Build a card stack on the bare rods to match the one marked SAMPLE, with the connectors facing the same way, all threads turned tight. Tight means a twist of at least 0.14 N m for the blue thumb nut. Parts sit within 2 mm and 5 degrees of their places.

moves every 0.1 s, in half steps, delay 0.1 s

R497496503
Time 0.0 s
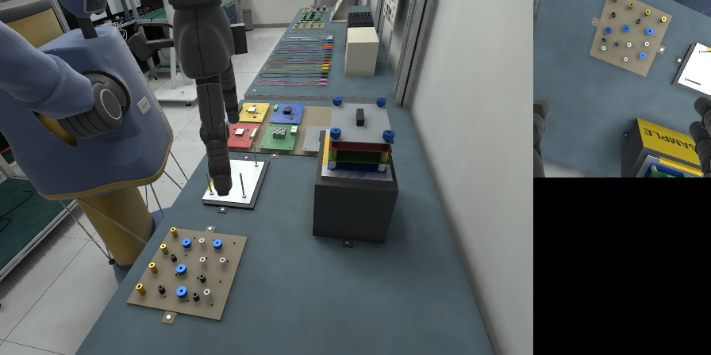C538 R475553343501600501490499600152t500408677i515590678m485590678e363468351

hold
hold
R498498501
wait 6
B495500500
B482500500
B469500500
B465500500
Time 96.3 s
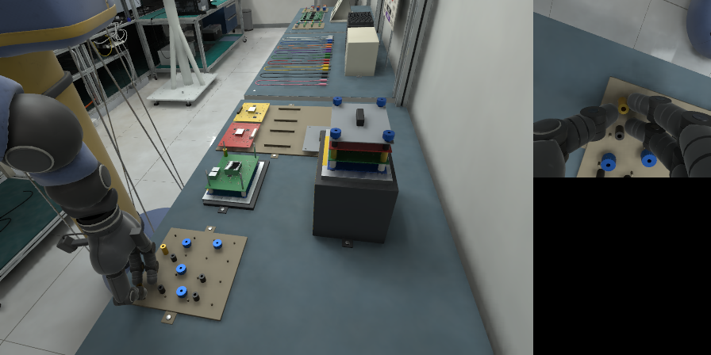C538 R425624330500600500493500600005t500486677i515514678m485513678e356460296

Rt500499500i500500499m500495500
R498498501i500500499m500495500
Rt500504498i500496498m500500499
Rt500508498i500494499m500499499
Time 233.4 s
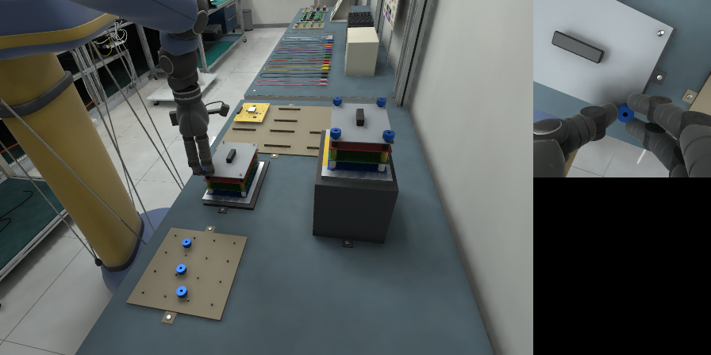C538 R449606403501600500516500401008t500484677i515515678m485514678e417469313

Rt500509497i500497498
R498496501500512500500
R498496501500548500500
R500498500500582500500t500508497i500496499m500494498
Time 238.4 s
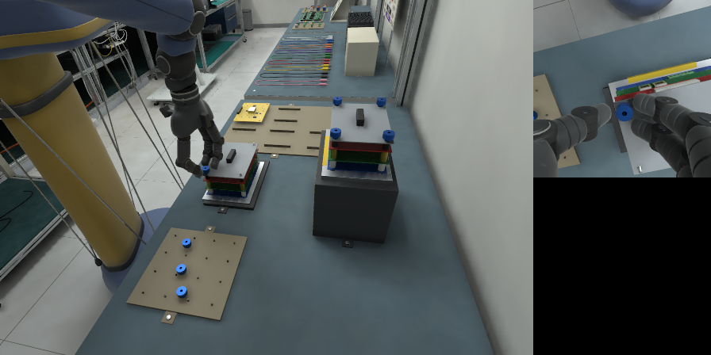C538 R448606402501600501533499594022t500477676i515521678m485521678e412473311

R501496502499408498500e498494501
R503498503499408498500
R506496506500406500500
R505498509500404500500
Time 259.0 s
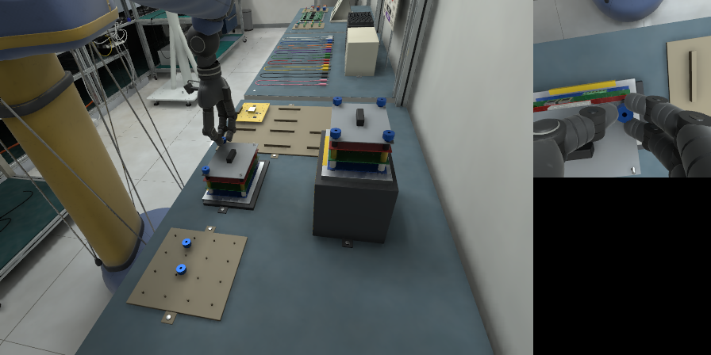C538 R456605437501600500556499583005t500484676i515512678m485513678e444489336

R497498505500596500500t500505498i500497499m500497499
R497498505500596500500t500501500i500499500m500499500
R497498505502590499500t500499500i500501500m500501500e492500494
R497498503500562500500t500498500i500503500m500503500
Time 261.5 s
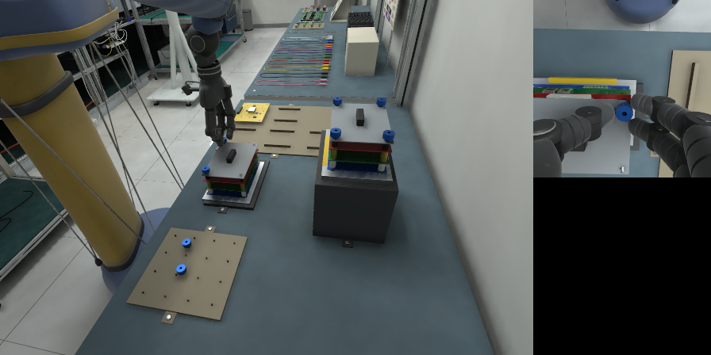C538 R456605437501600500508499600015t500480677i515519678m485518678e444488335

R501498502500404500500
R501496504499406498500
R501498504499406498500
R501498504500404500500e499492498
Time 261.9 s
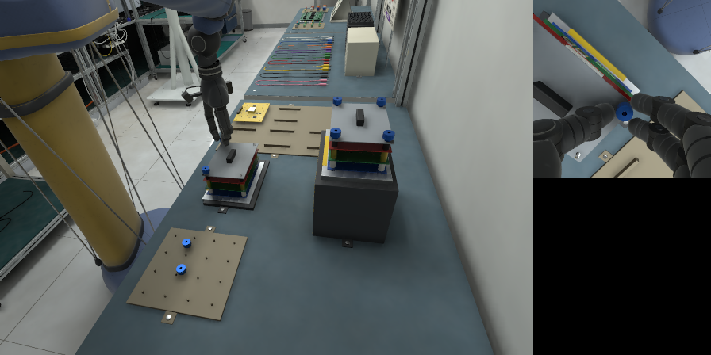C538 R457605437501600501440500580015t500480677i515519678m485518678e445486335

R499496504500406500500
R499496504500404500500
R499498504498404501500e504494501
R499498504499406498500
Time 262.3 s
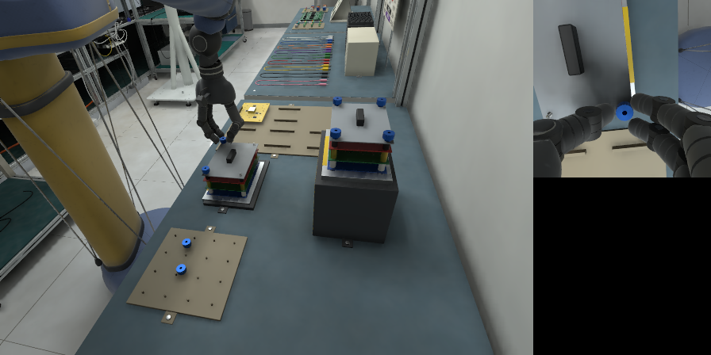C538 R457605438500600501402500521015t500480677i515519678m485518678e447485337

R497496505499406498500e502490499
R495496504500406500500
R497498505500406500500
R497498505500404500500e500496500
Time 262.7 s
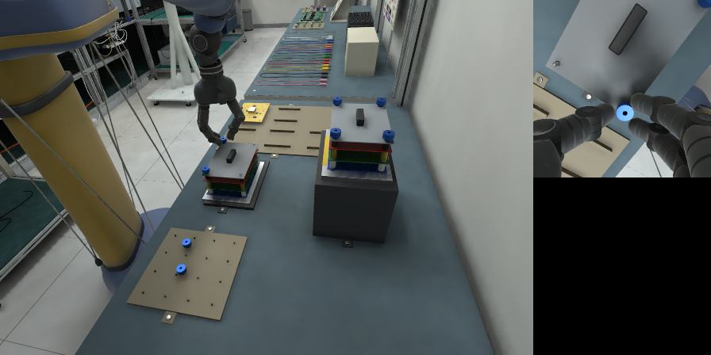C538 R457605438500600500413501451015t500480677i515519678m485518678e448484337

R496498506500406500500
R496496506500406500500e502490499
R495498504500406500500
R496496501500406500500
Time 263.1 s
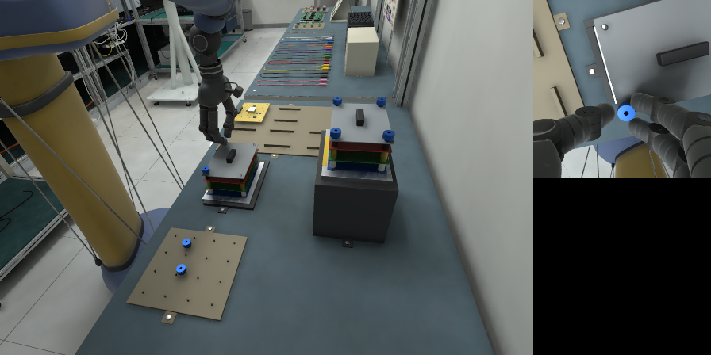C538 R456605439500600500466500406016t500480677i515519678m485518678e449482339

R494498500500406500500e497494499
R494498502499406498500
R494498502499406498500
R496498501500404500500e496492495
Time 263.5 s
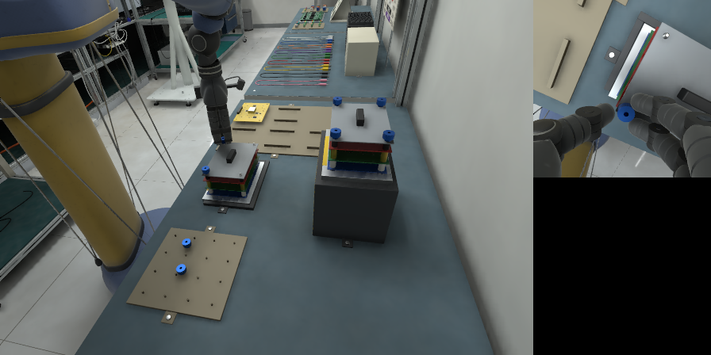C538 R456605439501600500536500407016t500480677i515519678m485518678e450481339

R496498499500406500500t500505500i500495500m500495500
R496498499500406500500
R496500499500408500500t500505500i500495500m500495500e494496496
R496500501500436500500i500495500m500501500
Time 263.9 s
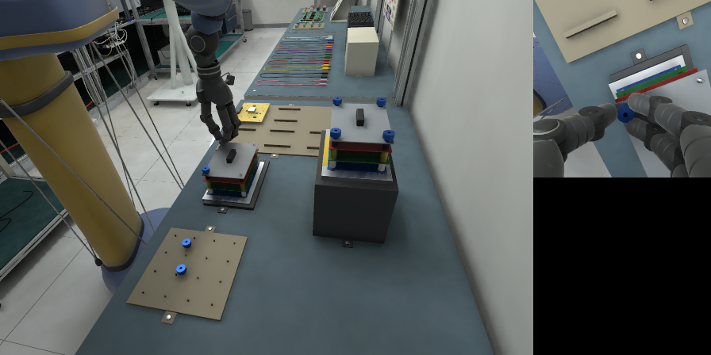C538 R455605438501600500588499453008t500484677i515515678m485514678e450479339

Rt500502499i500498499m500499499
R499498503500496500500t500505498i500497499m500496499
Rt500507497i500495498m500494498
R499498503500504500500t500505498i500496498m500495499
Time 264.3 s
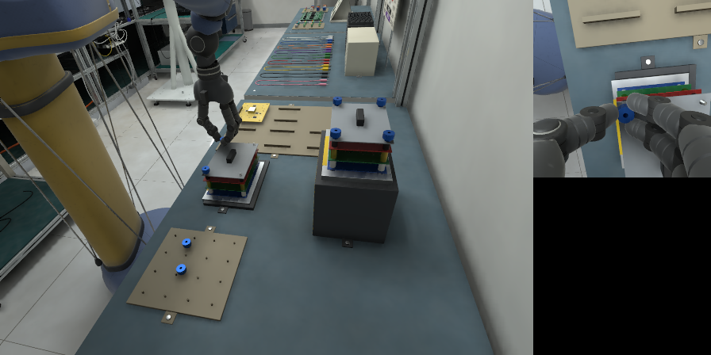C538 R455606438501600500593499463006t500485677i515514678m485514678e450479339

R499498503500532500500t500506497
R499498504500570500500t500505498e496504499
R499500504500590500500t500506498m500495498
R499498504500594500500i500496499
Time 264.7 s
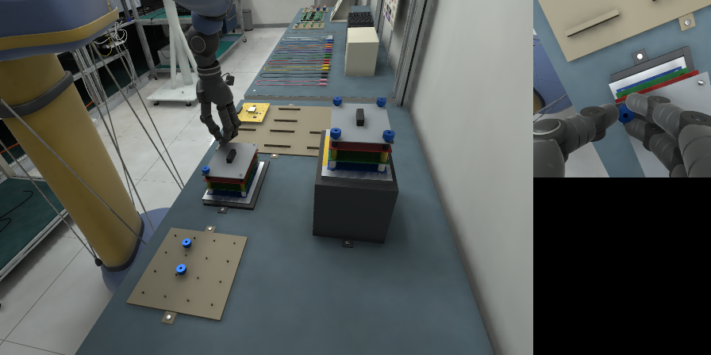C538 R456606439501600500568500427006t500485676i515513678m485514678e450480339

R499498504500594500500t500507497i500496498m500494497e495504497
R501498504500596500500i500495498m500494498
R501498504500596500500
R501498502500594500500
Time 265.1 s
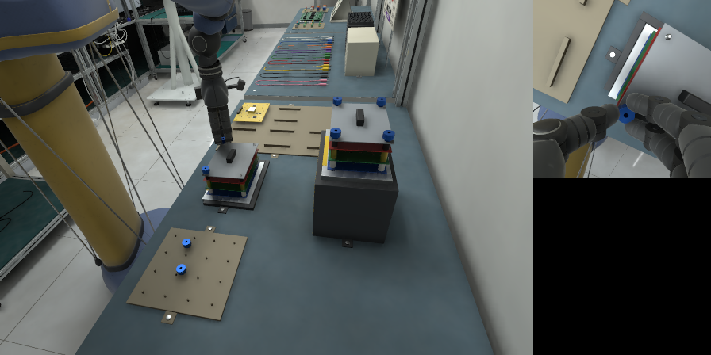C538 R456606439500600500503500400006t500486676i515514678m485515678e450482339

R500498500500594500500e490506495
R500498500500594500500
R501498502499594498500
R498498501499596498500e491504492
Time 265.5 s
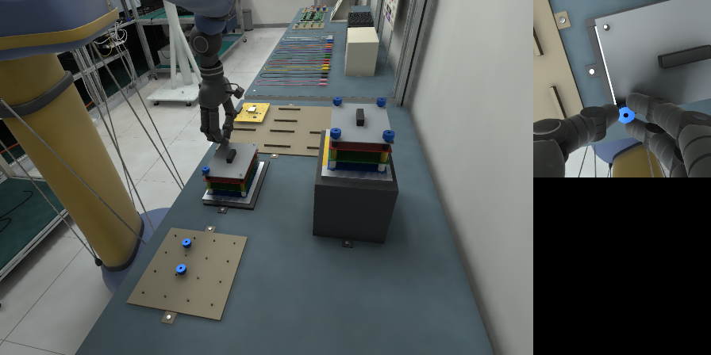C538 R457606439501600500437501422006t500486676i515514678m485514678e448483338

R498498501500596500500
R498498501500594500500
R498498501500594500500
R498498501500596500500e489506491
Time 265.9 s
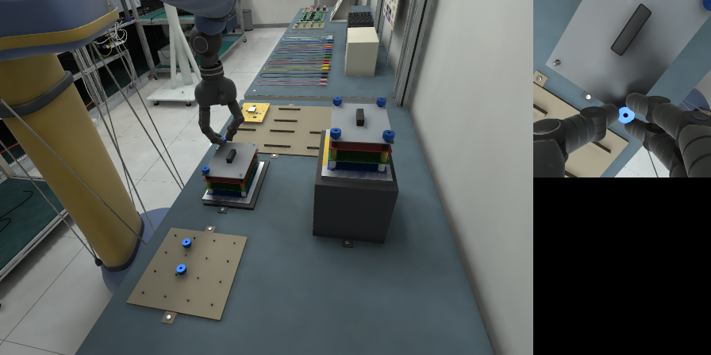C538 R457606438501600500401501483006t500485676i515513678m485514678e447485337

R498498501500594500500
R496498501500594500500
R496498501500594500500e489506491
R496498501500594500500
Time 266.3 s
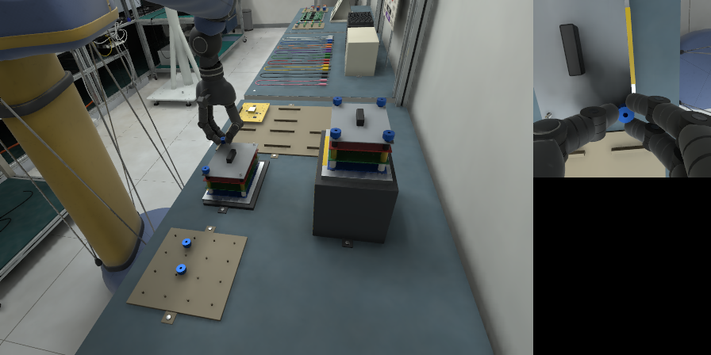C538 R457606437501600501415500552006t500485676i515513677m485514678e446486336

R496496501500596500500e491500492
R496498501500594500500
R495498504500596500500
R495496504500594500500
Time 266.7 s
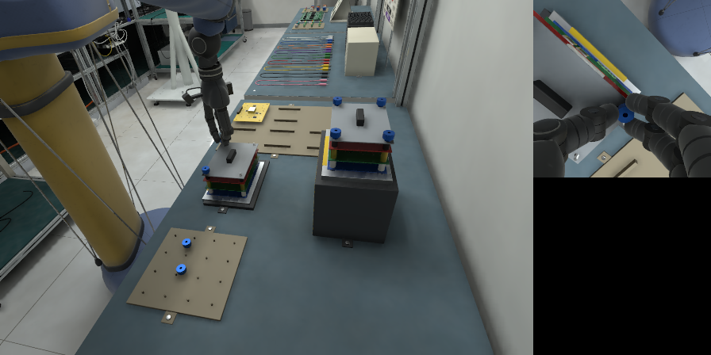C538 R456606437501600501471500596006t500485676i515513677m485513678e444487335

R497498503500594500500e492504494
R495498504500594500500
R496496506500596500500
R496498506500596500500e494504496
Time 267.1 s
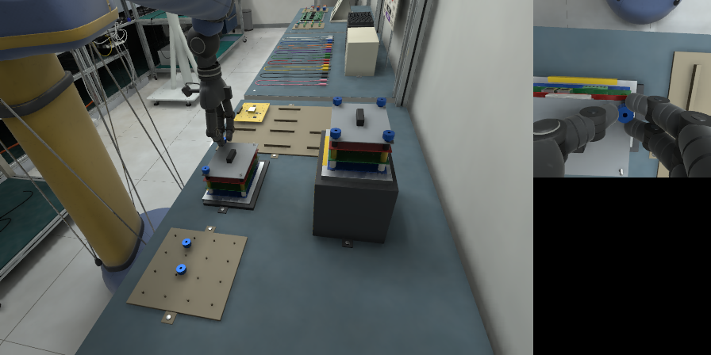C538 R456606437501600500541499591006t500485676i515513677m485513678e444489335

R497498505500594500500
R497496505500594500500t500506498i500497499m500496498
R497496505500594500500t500503499i500499499m500498499
R497498505499594498500t500499500i500501500m500501500e497502497
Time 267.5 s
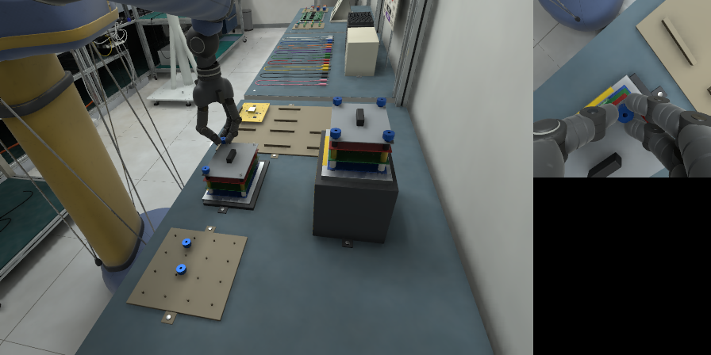C538 R455606438501600500591499542006t500484676i515513677m485514678e443490335

R497498505499580498500t500498500i500502500m500502500
R497496505500542500500t500497500i500503500m500503500
Ri500503500
hold
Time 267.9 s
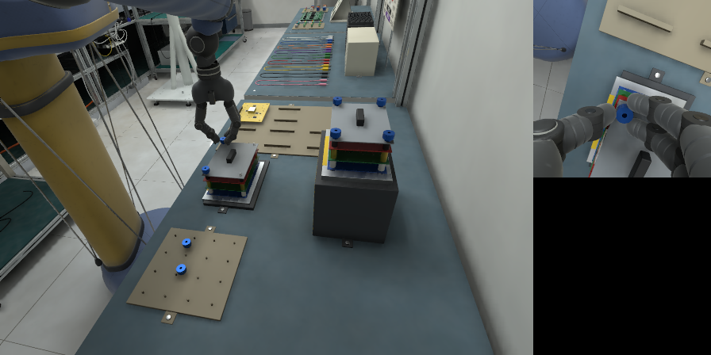C538 R455606438501600500600499507012t500481677i515516677m485517678e444491336

Rm500501500
R498498501500486500500
R497498499500448500500
R497496499500418500500i500501500m500501500
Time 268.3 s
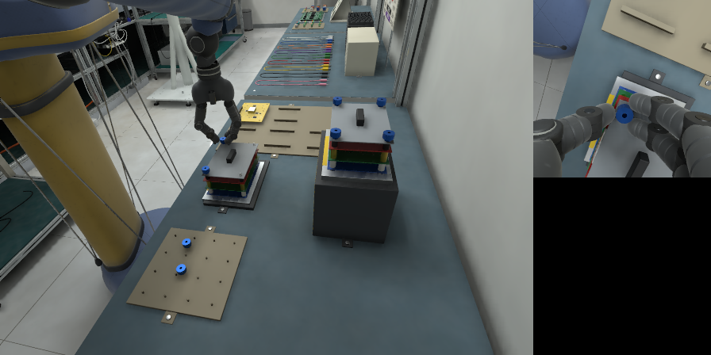C538 R455606438501600500597499524013t500481677i515517677m485517678e444491335

R498494501500406500500e496488495
R500494500500406500500t500499500i500502501
R500496500499406498500
R500496500499404498500e496492495
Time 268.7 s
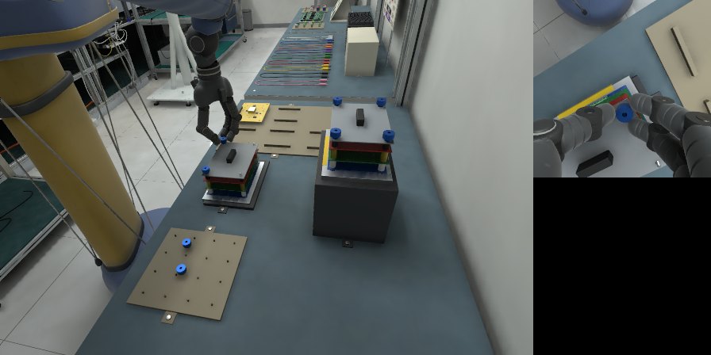C538 R456605437501600501559499581015t500480677i515518678m485518678e443489335

R503496501500404500500
R503496501498404501500
R501498502498404501500e501490497
R499498503500404500500
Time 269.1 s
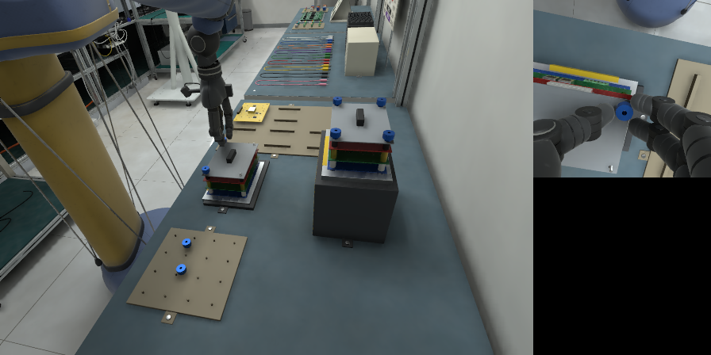C538 R456605437501600500490500600015t500480677i515518678m485518678e445487336

R501498502500406500500
R501498502500406500500
R501496504500404500500e503490501
R501496504499406498500
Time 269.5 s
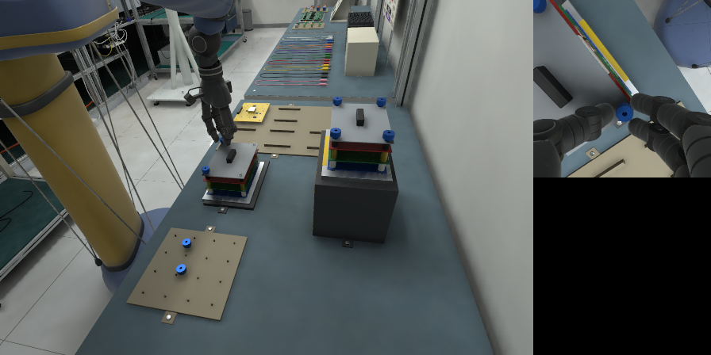C538 R457605437500600501427500569015t500480677i515518678m485518678e445486336

R500498506499404498500
R497498505500406500500e500494500
R497498505500406500500
R499496504500406500500
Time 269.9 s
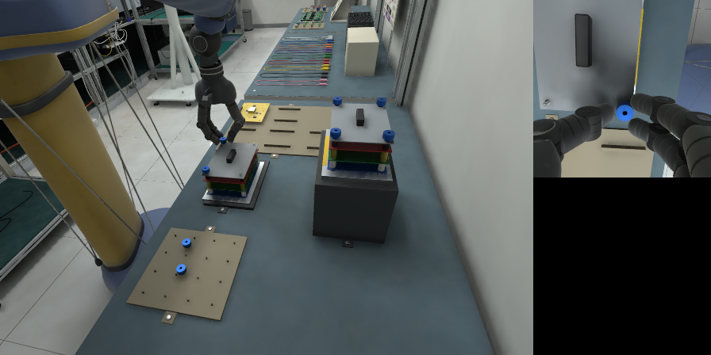C538 R457605438501600501400501504015t500480677i515518678m485518678e447485337

R497498505500404500500e502492499
R497498505500404500500
R495498504500406500500
R495496504499406498500
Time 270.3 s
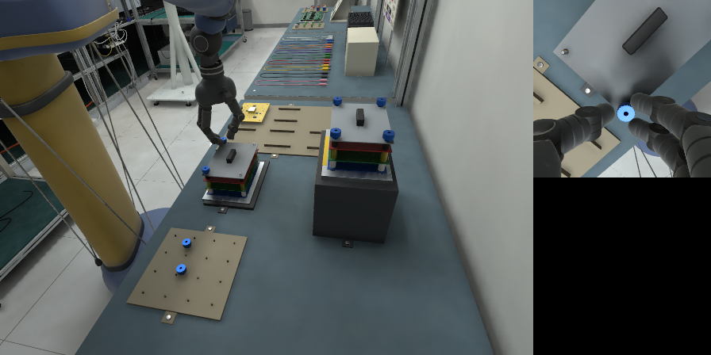C538 R457605439500600500422500437015t500480677i515518678m485518678e448484338

R495496504499404498500e502490499
R495498504500406500500
R497498503500406500500
R494498502500406500500e496492495
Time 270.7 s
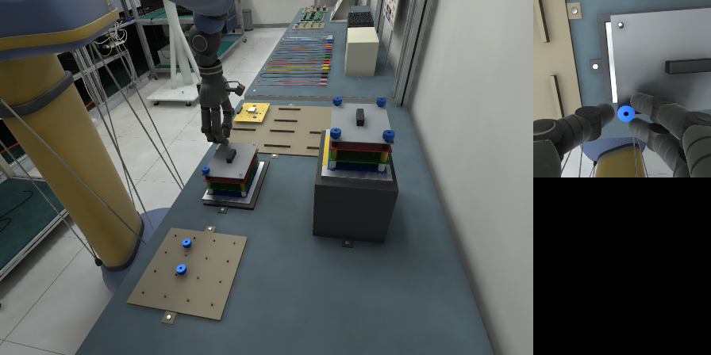C538 R456605439501600500483500401015t500480677i515518678m485518678e449482338

R494496502500406500500
R494498502500404500500
R494500500500406500500
R496498499500406500500t500505500i500495500m500495500e497492497
